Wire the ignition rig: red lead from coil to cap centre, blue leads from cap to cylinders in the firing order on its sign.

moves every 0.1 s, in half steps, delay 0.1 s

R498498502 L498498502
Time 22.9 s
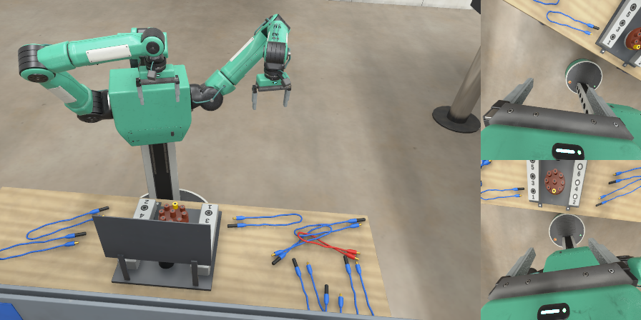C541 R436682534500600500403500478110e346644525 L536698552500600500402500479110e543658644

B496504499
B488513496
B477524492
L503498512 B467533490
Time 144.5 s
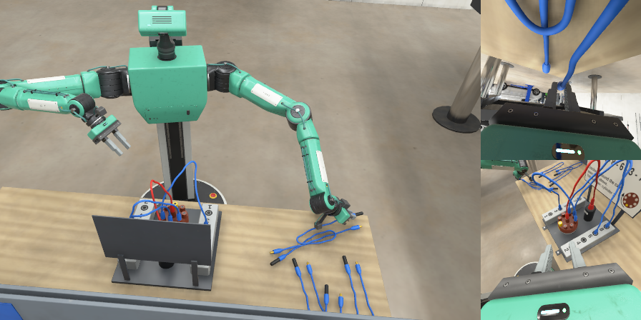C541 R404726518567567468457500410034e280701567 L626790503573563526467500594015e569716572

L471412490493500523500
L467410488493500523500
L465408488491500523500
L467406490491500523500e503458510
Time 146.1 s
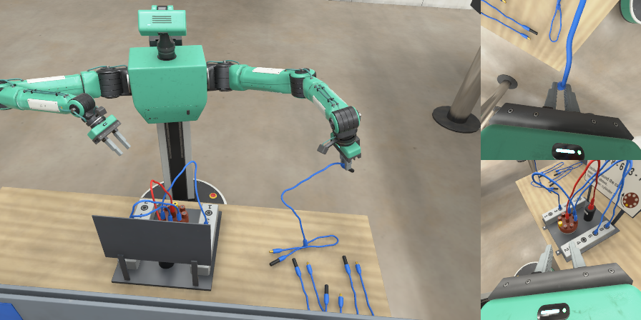C541 R404726518567567468457500410034e280701567 L598711492525596509466500594014e566680575

L467408490497500512500
L467410492497500512500
L472426495497500508500
L480444498497500506500
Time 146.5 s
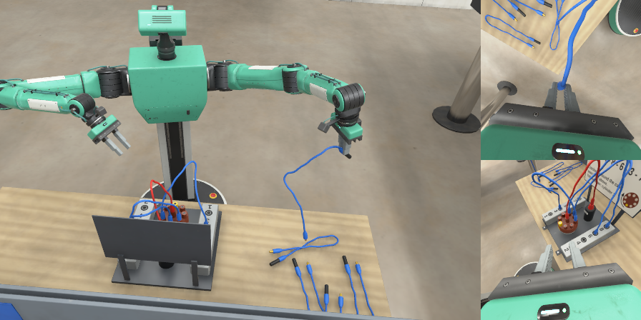C541 R404726518567567468457500410034e280701567 L593694489518598506466500594015e558674570

L490472501
hold
L500500504
hold
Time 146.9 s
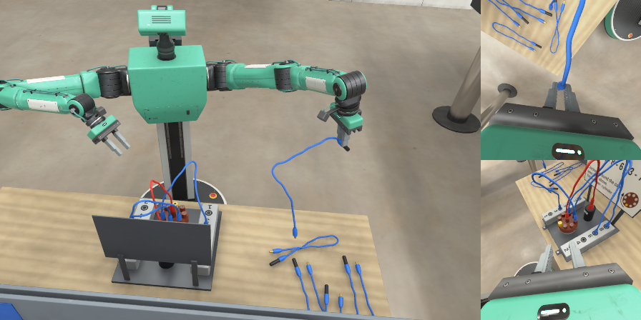C541 R403726518567567468457500410034e280701567 L590687489516599506466500594015e551670566

hold
hold
hold
hold
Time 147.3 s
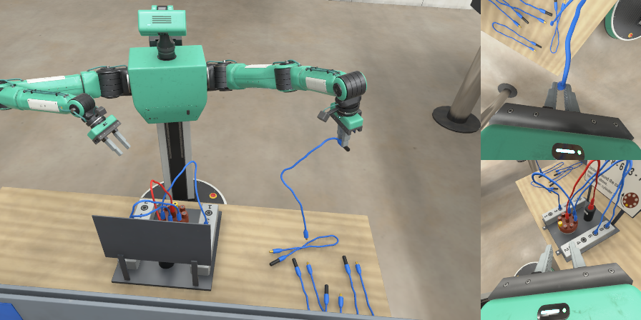C541 R403726518567567468457500410034e280701567 L590687489516599506466500594015e551670566

L499500506
hold
hold
hold
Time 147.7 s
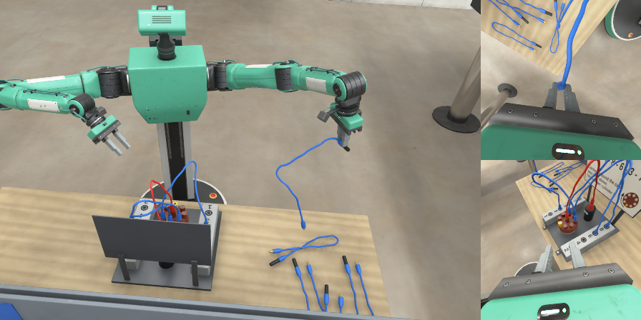C541 R403726518567567468457500410034e280701567 L590687489516599506466500594015e552671566

hold
hold
hold
hold
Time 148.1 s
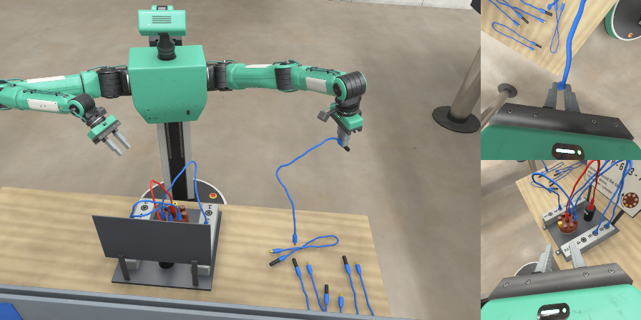C541 R403726518567567468457500410034e280701567 L590687489516599506466500594015e552671566

hold
hold
hold
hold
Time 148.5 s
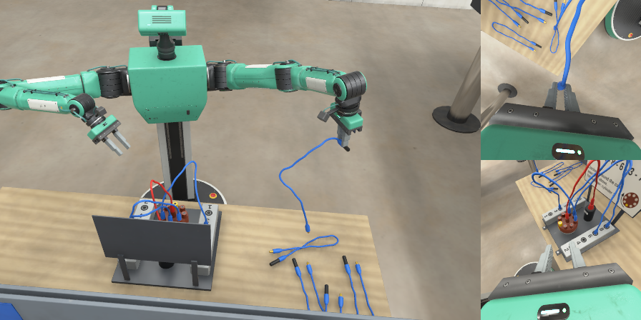C541 R403726518567567468457500410034e280701567 L590687489516599506466500594015e552671566

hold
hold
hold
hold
